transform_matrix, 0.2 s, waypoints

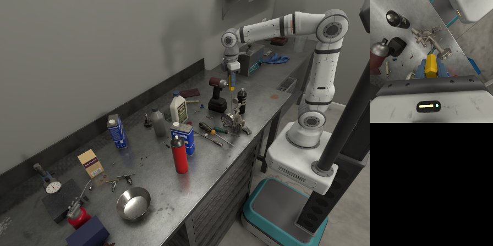R 432 130 317, -7 -1 -100, -81 58 5, 25. Base. Camera -59 950 853, 56 -53 -64, -74 -67 -10
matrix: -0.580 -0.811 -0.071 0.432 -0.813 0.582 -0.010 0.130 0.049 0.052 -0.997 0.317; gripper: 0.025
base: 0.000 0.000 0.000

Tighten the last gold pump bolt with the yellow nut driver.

matrix: -0.061 -0.996 -0.069 0.432 -0.998 0.062 -0.009 0.131 0.013 0.069 -0.998 0.318; gripper: 0.015
